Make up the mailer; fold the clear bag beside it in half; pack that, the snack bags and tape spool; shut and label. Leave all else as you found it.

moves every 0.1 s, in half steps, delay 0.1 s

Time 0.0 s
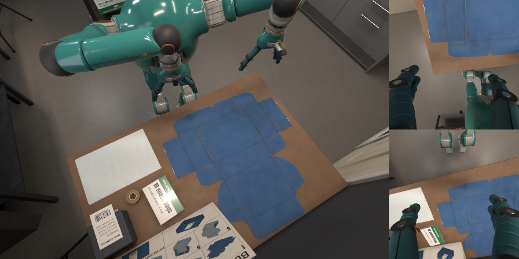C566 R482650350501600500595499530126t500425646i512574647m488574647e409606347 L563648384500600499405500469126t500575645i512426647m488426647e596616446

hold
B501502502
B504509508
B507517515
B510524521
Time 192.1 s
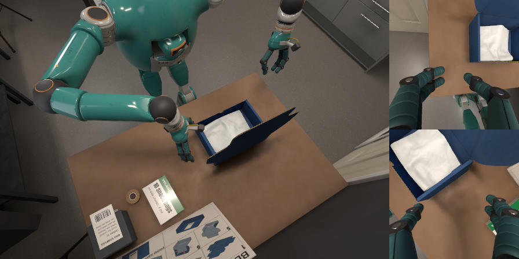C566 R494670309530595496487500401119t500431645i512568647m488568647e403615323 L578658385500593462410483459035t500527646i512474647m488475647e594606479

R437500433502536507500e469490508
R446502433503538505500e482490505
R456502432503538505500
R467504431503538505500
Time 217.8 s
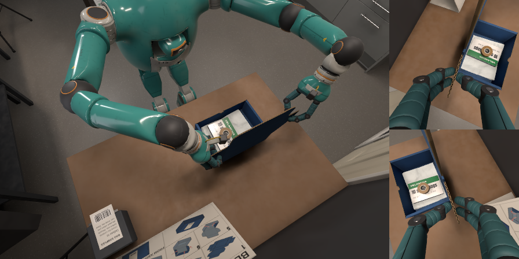C566 R515650292548588503510497401005t500487645i512508646m488510647e422616323 L584650329470588463423501564000t500510645i512495645m488491647e590627418

R498500514518532501500t500503499i500499500m500496499 L487500509511468513500t500491496
R498500514518532503500t500507497i500498498m500492497 L487500509510468515500i500503499m500511495
R500500516518532503500e496486501 L488498507510468515500i500502499
R504498518518532501500t500505498m500491497e496490501 L486500507510468515500
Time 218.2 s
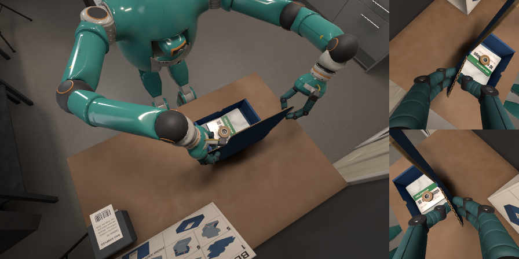C566 R514650295547588503485511402002t500489645i512505645m488512647e420615323 L582650331470588462411488543000t500510645i512497644m488490647e592627421

R506498516518532501500t500505498i500499499m500489496e498496501 L484500504510468515500
R508500517518532501500t500505498i500498499e502496501 L483498502511468513500
R510498517519530499500t500506498i500497499m500486495 L482500499511468513500
R512498516519530499500t500507497i500497499m500485494 L482500499510468515500
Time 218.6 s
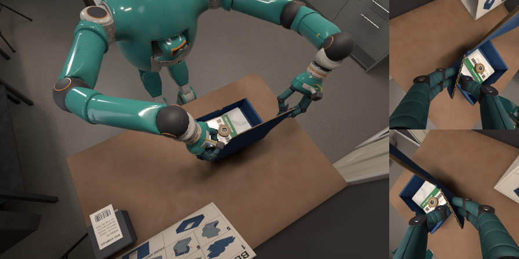C566 R515650298547588503462523410001t500490644i512504644m488512648e419614323 L579650332471588462405477519000t500509645i512495645m488491646e592627422

R513500514518532501500i500496499 L482500499510470515500i500505499m500510497
R514500516516532500500 L482502499510470515500
R512500516516532500500 L482502499510470515500
R510502517518532501500i500496498m500489495 L481504501510468515500i500506498m500508497
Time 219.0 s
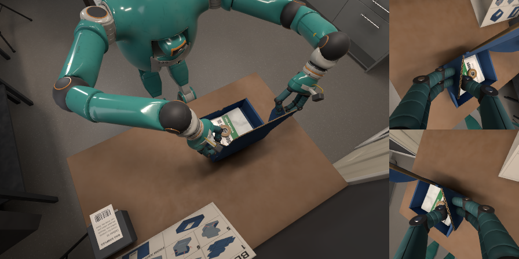C566 R516650301547588502442533426000t500491644i512504644m488510647e420613323 L576650332471588462406466494000t500509645i512494645m488492646e593627423

R509504519519532499500 L481506503511468513500
R509504519517532498500 L480506505511470513500
R510504517516532500500 L480506505510470515500
R510506517518532501500 L481508503510470515500
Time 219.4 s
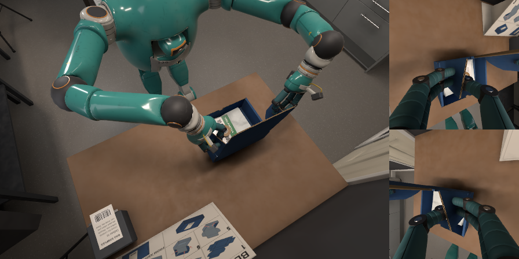C566 R517650304548588502426542448000t500490644i512505644m488510646e419612323 L573650333472588461415458468000t500510645i512494645m488492646e593627424

R510506515519532499500 L481508501510470515500
R509506513517530498500m500491497 L484508500508472515500
R506506508511518499500 L488506499506482510500
hold
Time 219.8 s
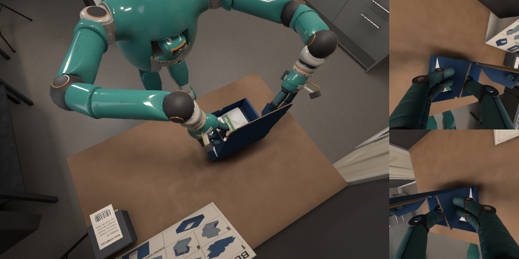C566 R519650307549587500416547471001t500489645i512506644m488509646e419612323 L570650334472587460428453448001t500511645i512493645m488492646e594628425

Ri500493498
hold
R503504505501500498500 L493506502
R493510525497506495500 L483514518496500501500
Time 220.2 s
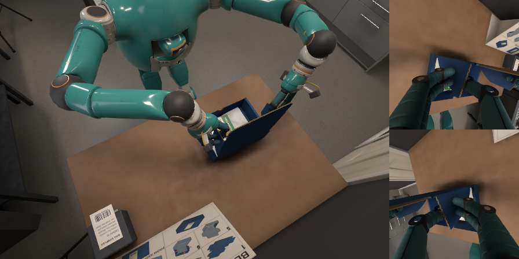C566 R518650307549587500416547472001t500489645i512506644m488509647e419611323 L570650334473588460429454447001t500511645i512493645m488492646e594627425

R484518545494512492500 L473522538487498501500
R479526554490510491500e454494502 L470532548484500498500
R480532551486502490500 L473536545483502493500i500509497m500507497
R480536544480496490500 L477540537480506490500
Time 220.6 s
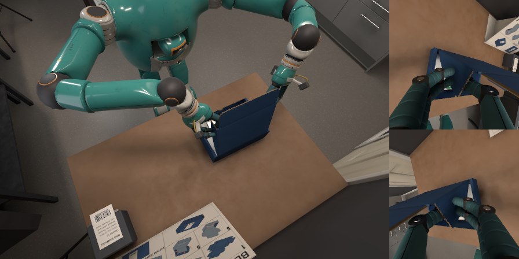C566 R515654316553584490417549475001t500489645i512505645m488509647e411610323 L566654342476584452429451450000t500510645i512493645m488492646e597630436

R479540540475490491500 L482542535476512487500
R483540533472488490500 L485542531476514483500e509502567
R484540529471486492500 L488540528476514481500
R485540523471486494500 L489540524478514482500
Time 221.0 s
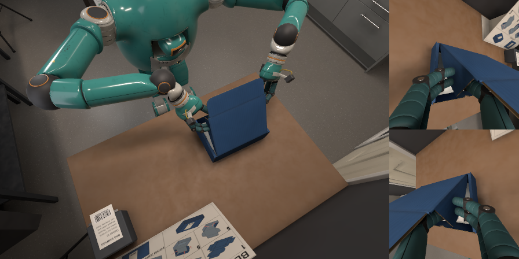C566 R511661323559577477422548460001t500489645i512505644m488508646e404612324 L563662349482577439420453464000t500511645i512494645m488493646e600631451

R487538519471486494500 L493538519478514482500
R488540515471486494500m500494498 L495538517478514482500
R490540514470486496500e492528498 L496540515479514480500
R490542514470488496500e497532497 L496540515479512480500
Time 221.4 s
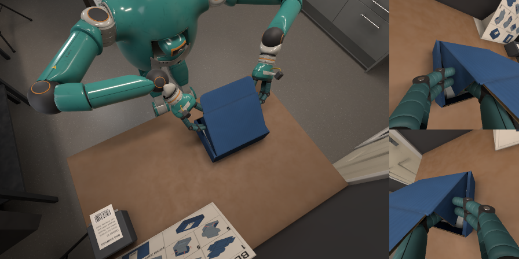C566 R508669327565568466428539443001t500488645i512505644m488508646e400618324 L562669353487568428410461479000t500511645i512494645m488493646e601631462

R492540512472488495500 L494538513480510482500
R494526507482492497500 L496524507487506488500
R498510501i500493497 L497508503495504496500
L498502499
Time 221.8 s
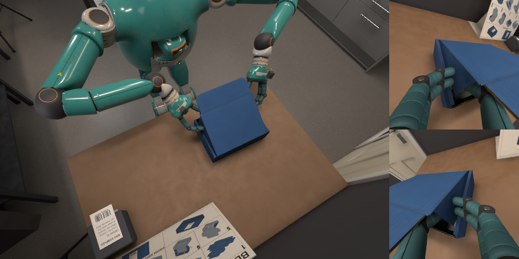C566 R506675328568560459433530433001t500488645i512505645m488507646e400624323 L561675355491560420405470488000t500511645i512494645m488493646e600634468

Lm500505498
Rt500507497i500494497m500496498 Lt500492497i500506498m500504499
Rt500502499i500498499m500499499 Lt500497499i500502499m500501499
Rt500499500i500501500m500501500 Lt500501500i500499500m500499500
Rt500498500i500502500m500502500 L500500500t500502500i500498500m500498500
Rt500497500i500504500m500503500 Lt500503500i500497501m500497500
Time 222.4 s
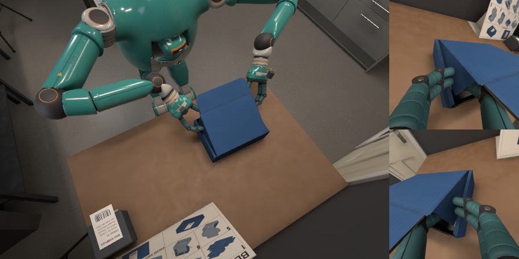C566 R506675328568560459433530432003t500487645i512506644m488508646e400625323 L561675355490560421405469489003t500512646i512493645m488491646e600634468

R500500500t500496500i500505500m500504500 Lt500504500i500496501m500496500
R500500500t500488500i500516501m500515500 Lt500508500i500489501m500489500
Rt500488500i500517502m500517500 Li500487501m500489500
Ri500514502 Li500491500m500493500
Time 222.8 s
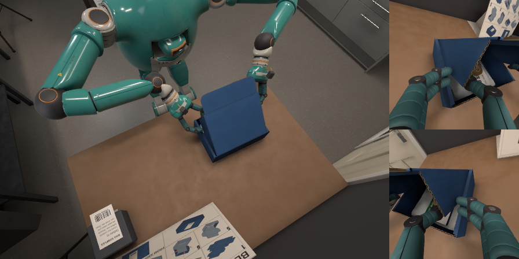C566 R506675329568560459433530432020t500479645i512516645m488517646e399625323 L561675355489560421405469489016t500518646i512486646m488484646e600634468

Rt500495500i500508501m500507500 Li500496500
Rt500498500
hold
hold
hold
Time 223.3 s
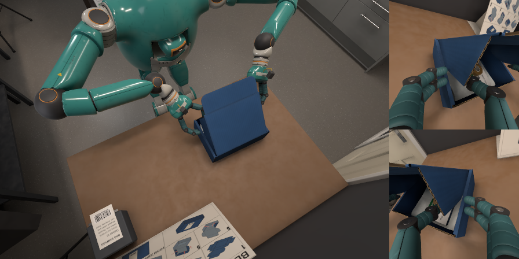C566 R506675329568560459433530432038t500472645i512527646m488527646e399625323 L561675355489560421405469489024t500521646i512480646m488480646e600634468

L499500502
R499500502
hold
R498500501 L499502502
R494498500502500499500 L502500507
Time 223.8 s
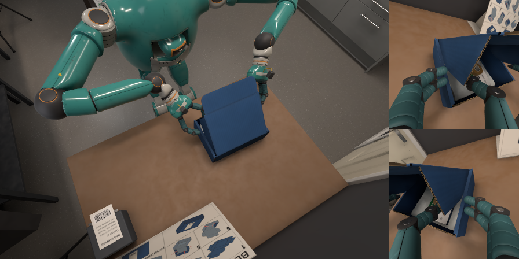C566 R506675329568560459433530432038t500472645i512527646m488527646e399625323 L561675356490560421405469489024t500521646i512480646m488480646e600634469

R475490508507492498500 L508492525504508507500
R457484515514486495500 L515484543507516514500
R453480506518488496500 L530478541508512515500
R458482493516492500500 L543478526509506513500
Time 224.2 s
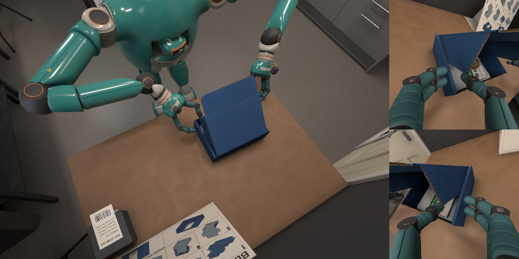C566 R500673331572561468438537431038t500472645i512527646m488527646e391622326 L563673362480562424407464495024t500521646i512480646m488480646e599624474

R463482484516494502500 L545480516509506513500
R465482484518494501500e450456530 L546480513511506513500e494484509
R473478484524496502500 L556476486515504512500
R484472483532496505500 L568472454519504513500
